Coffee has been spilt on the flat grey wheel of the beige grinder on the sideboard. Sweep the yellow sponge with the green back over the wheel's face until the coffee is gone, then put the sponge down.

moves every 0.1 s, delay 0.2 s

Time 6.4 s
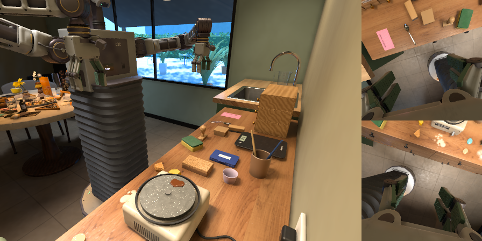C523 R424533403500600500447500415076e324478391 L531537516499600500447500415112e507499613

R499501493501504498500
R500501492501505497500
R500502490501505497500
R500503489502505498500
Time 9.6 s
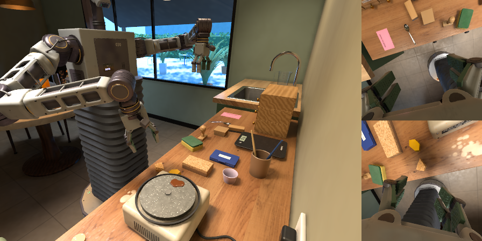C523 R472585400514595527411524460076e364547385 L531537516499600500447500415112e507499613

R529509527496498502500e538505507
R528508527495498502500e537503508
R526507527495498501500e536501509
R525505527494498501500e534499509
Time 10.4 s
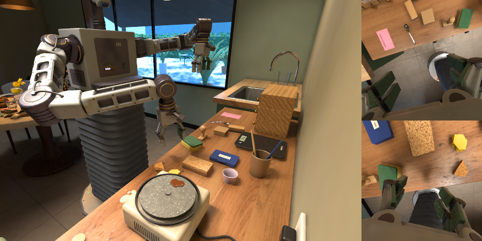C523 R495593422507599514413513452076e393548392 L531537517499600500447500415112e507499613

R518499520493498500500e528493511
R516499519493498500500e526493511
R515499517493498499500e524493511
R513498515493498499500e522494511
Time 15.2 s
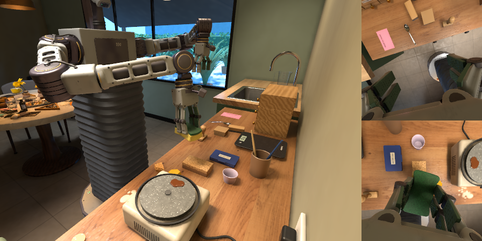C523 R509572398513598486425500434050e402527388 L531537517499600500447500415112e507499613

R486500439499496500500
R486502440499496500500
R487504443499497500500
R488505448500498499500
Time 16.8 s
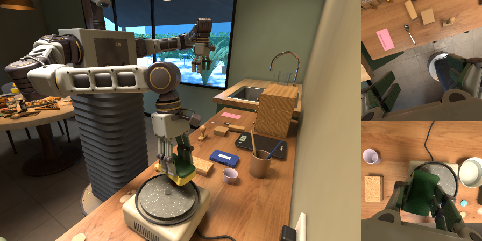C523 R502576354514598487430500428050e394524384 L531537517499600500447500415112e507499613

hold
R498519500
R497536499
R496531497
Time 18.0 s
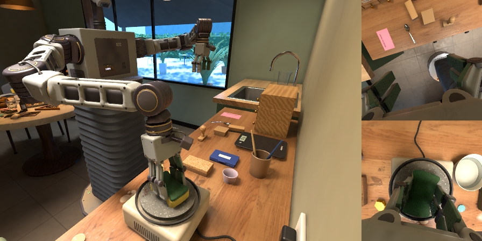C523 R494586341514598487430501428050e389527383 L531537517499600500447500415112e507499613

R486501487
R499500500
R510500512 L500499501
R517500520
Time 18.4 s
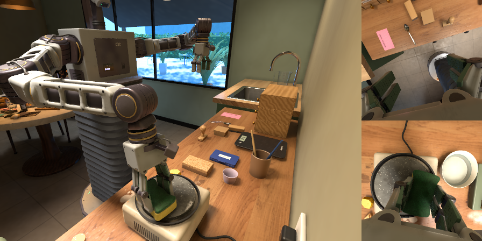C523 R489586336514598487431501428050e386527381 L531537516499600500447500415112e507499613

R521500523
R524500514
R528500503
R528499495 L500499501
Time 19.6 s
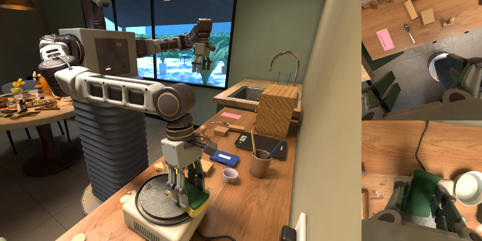C523 R507586339514598486431500428050e406525390 L531537517499600500447500415112e507499613

R469501515
R470501519
R475500525
R480501531
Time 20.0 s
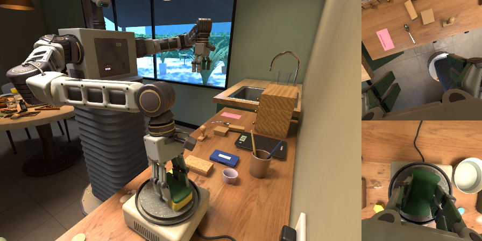C523 R496586345515598486430500428050e390528383 L531537516499600500447500415112e507499613

R483501533
R486501530
R492500515
R501500498
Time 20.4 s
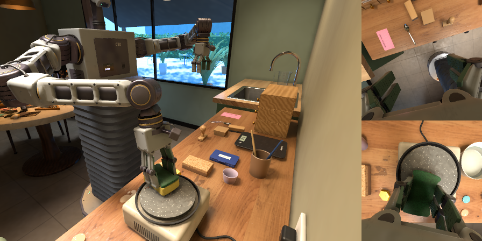C523 R488586356515598485430500428050e379529380 L531537516499600500447500415112e507499613

R504500491
hold
hold
hold
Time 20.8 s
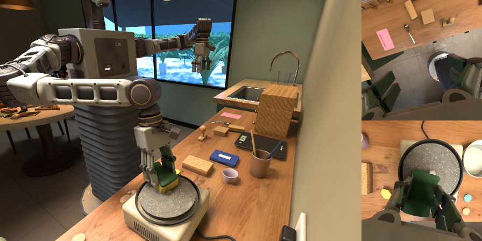C523 R489586355514598486431500428050e381529381 L531537517499600500447500415112e507499613

R497489499
R492480496
R481485488
R472499483500501500500
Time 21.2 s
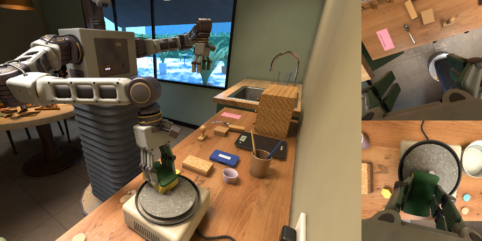C523 R488582354514598486431500428050e380528380 L531537516499600500447500415112e507499613

R478511487 L498498501
R491515495
R500511500
R504504500500500501500
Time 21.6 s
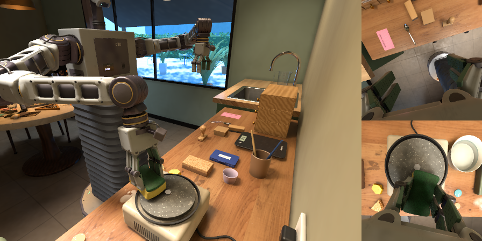C523 R481585349514598487430500429050e373528379 L531537516499600500447500415112e507499613

R508501498
R511499497
R510489499
R511480502
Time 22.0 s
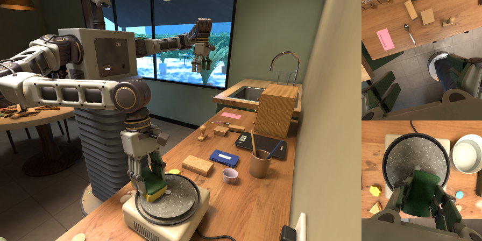C523 R484586348513598487430500429050e377528380 L531537517499600500447500415112e507499613

R525481508
R541489514
R547500517
R543506516
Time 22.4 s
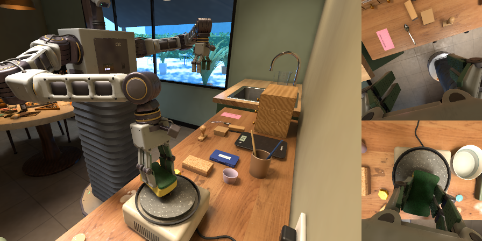C523 R494581351513598487430500429050e387527382 L531537516499600500447500415112e507499613

R526513510
R508515504
R497511498
R494504497
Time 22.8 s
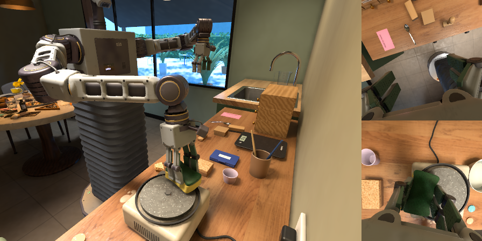C523 R506585355513598487430499429050e399528387 L532537517499600500447500415112e507499613

R491502493
R490502491
R492502493
R495501497
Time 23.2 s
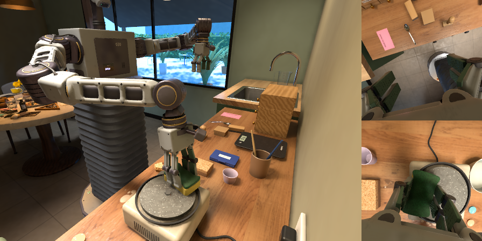C523 R504586353514598486430500429050e398528386 L531537517499600500447500415112e507499613

hold
R497501499
R497500500
R499491501500502500500
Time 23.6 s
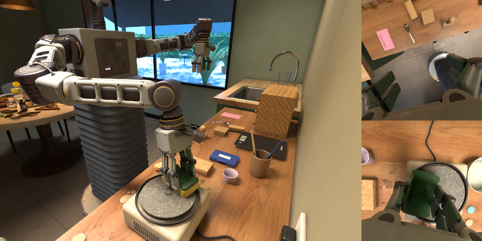C523 R504586352514598487430500429050e397528386 L531537517499600500447500415112e507499613

R502481505500504500500
R513479519500506500500
R523484535500506500500
R530492544500507501500
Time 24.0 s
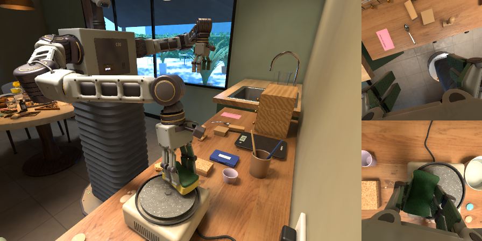C523 R506581355513598486426500432050e399526386 L531537516499600500447500415112e507499613

R531500543500507500500
R524519534500506500500
R513537521500505500500
R504546509500503500500
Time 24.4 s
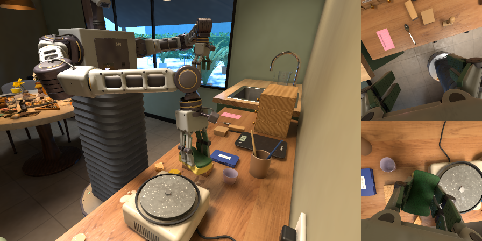C523 R518582372511598485420500440050e409527393 L531537517499600500447500415112e507499613

R499544502
R498538500
R497531500
R498521500
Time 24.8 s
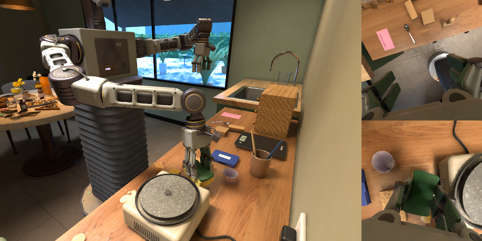C523 R519601375510598485419499442050e412534397 L531537516499600500447500415112e507499613

R499514500
R502506498
R504502496
R508501493
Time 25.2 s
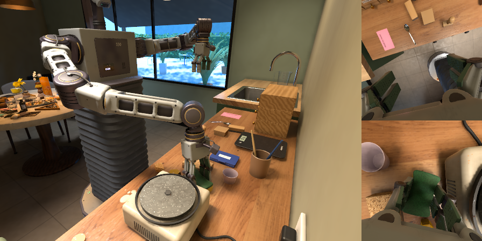C523 R519608374511598485419500442051e414536399 L531537517499600500447500415112e507499613

R511501491
R507501493
hold
L498498500
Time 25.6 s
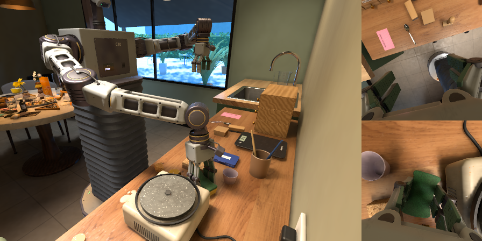C523 R523608372510598485419500442051e419535403 L531537517499600500447500415112e507499613

R498500499
R498498499
R499487499
R499472500
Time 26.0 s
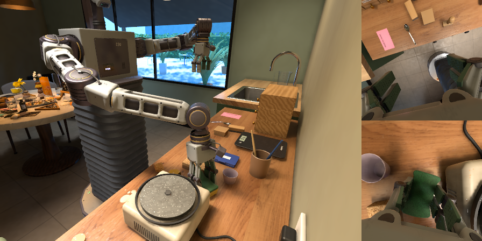C523 R523608372511598485419500442050e419535403 L531537517499600500447500415112e507499613

R498455506e496489492
R497448515
R495459532
R495476548
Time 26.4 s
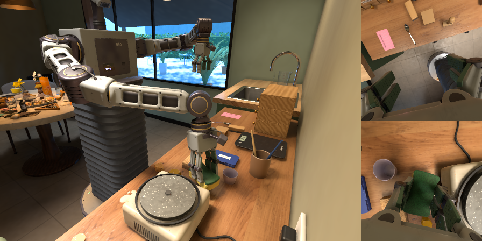C523 R523593374511598484419500442050e416531398 L531537517499600500447500415112e507499613

R495492559
R495499561
R495502562501500500500
R495502561
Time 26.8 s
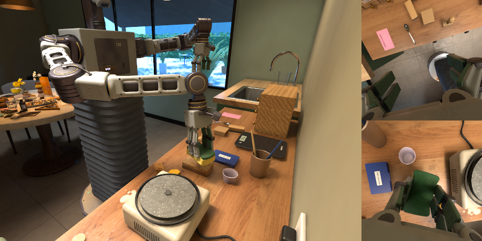C523 R521587396511598484419500442050e413531396 L531537517499600500447500415112e507499613

R494502562
R494502561
R494504560e513511515
R495509556e513514517
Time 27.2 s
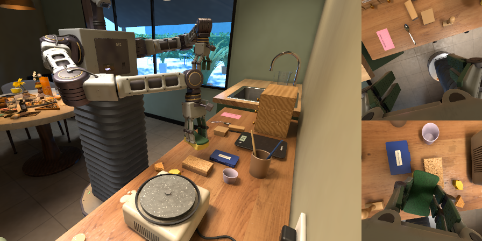C523 R518588421512598484419500442050e415534399 L531537517499600500447500415112e507499613

R495521543
R496532528
R497534513
R498529503
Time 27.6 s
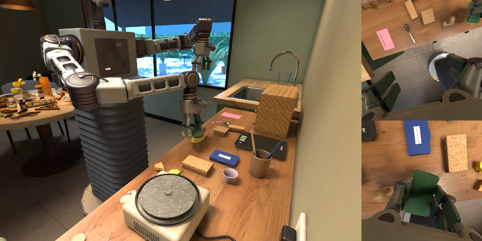C523 R517597440511598484419500442050e418540405 L531537517499600500447500415112e507499613

R498522499
R499514500
R499506500
hold
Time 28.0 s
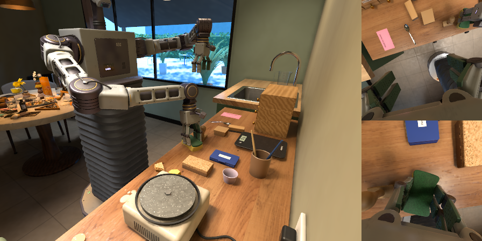C523 R517607441511598485419500442050e418544406 L531537517499600500447500415112e507499613

hold
hold
R498500500500500500521
R498500500
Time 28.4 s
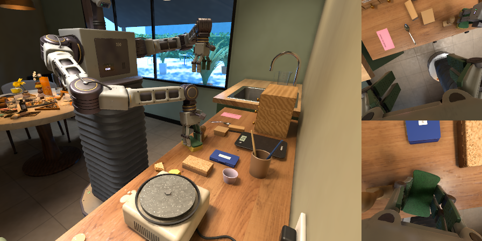C523 R517607441512598485419501442050e418544406 L531537517499600500447500415112e507499613

hold
hold
hold
hold
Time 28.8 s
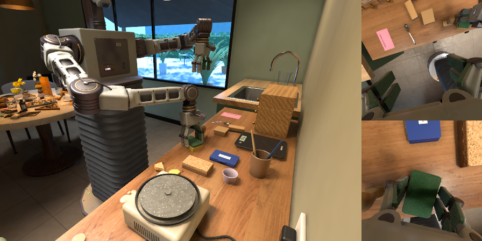C523 R517607441511598485419500442072e418544407 L531537517499600500447500415112e507499613

R498494500500500500504
R497485501
R497474503
R495465506
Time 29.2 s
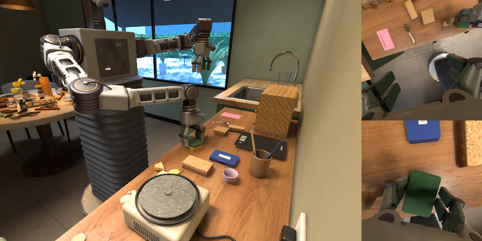C523 R516605441511598485419500442075e418543406 L531537517499600500447500415112e507499613

R495460507
R494458506e504489498
R494462505
R495471504
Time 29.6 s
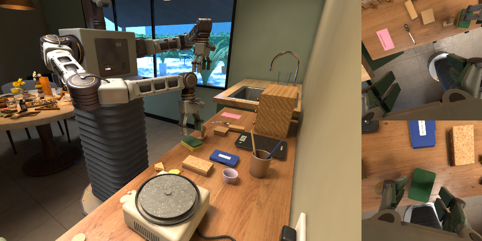C523 R515590444512598484419501442076e419538404 L531537517499600500447500415112e507499613

R497481503
hold
hold
R498499499
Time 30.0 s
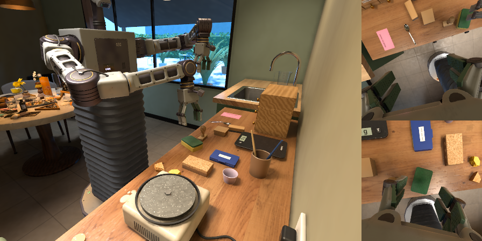C523 R514582445512598484419500442075e419535403 L531537517499600500447500415112e507499613

hold
hold
hold
R498499499
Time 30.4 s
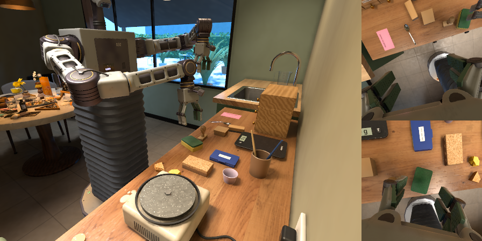C523 R513582445511598484419500442076e419535403 L531537517499600500447500415112e507499613

hold
hold
hold
hold
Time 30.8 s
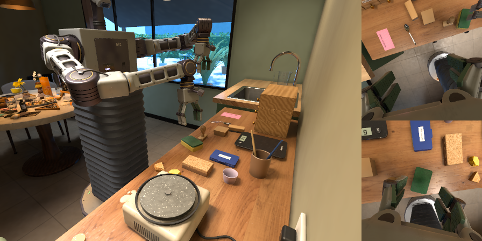C523 R513582445511598484419500442076e419535403 L531537517499600500447500415112e507499613

hold
hold
hold
hold
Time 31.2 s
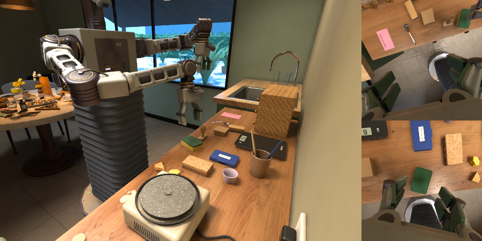C523 R513582445511598484419500442076e419535403 L531537517499600500447500415112e507499613

hold
hold
hold
hold
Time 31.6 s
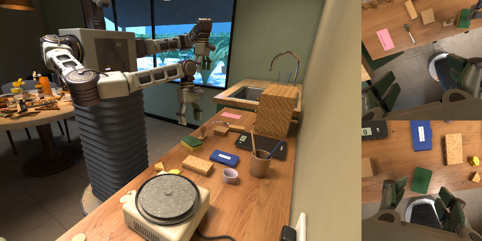C523 R513582445511598484419500442076e419535403 L531537517499600500447500415112e507499613

hold
hold
hold
hold
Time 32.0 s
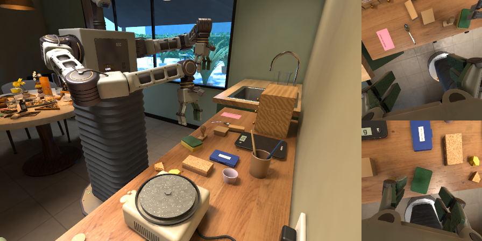C523 R513582445511598484419500442076e419535403 L531537517499600500447500415112e507499613

done
